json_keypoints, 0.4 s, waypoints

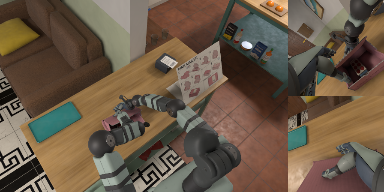R 665 6 916, -2 85 -52, 70 -36 -61, 81, tips 13 -6 104, 18 90 104, 3 90 105, -10 90 102. L 525 9 1048, 23 -8 -97, -97 1 -24, 81, tips 13 10 103, 18 -89 104, 3 -90 106, -10 -90 102. Base. Camera 34 254 2120, 45 -33 -83, -53 -84 5
{"right": {"points": [668.3, -96.3, 979.0, 630.0, 23.9, 947.1, 700.8, -12.0, 885.4], "thumb": [12.7, -6.1, 103.6], "index": [18.0, 89.6, 103.8], "middle": [3.4, 90.0, 105.1], "ring": [-10.4, 90.4, 102.3]}, "left": {"points": [496.8, 18.9, 1164.7, 475.9, 9.5, 1036.7, 573.7, 8.0, 1060.3], "thumb": [13.2, 10.0, 103.4], "index": [17.9, -88.7, 104.4], "middle": [3.2, -89.9, 105.5], "ring": [-10.3, -89.6, 102.4]}, "base": [0.0, 0.0, 0.000]}

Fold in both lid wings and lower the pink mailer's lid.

{"right": {"points": [668.0, -95.6, 978.7, 629.7, 24.6, 946.6, 700.6, -11.4, 885.0], "thumb": [11.8, -6.0, 102.6], "middle": [3.4, 89.8, 105.0]}, "left": {"points": [486.6, -4.4, 1154.9, 465.7, -13.9, 1026.8, 563.4, -15.4, 1050.5], "thumb": [13.1, 10.1, 103.6], "index": [17.9, -89.0, 104.6], "middle": [3.3, -90.0, 105.5], "ring": [-10.3, -89.7, 102.4]}}
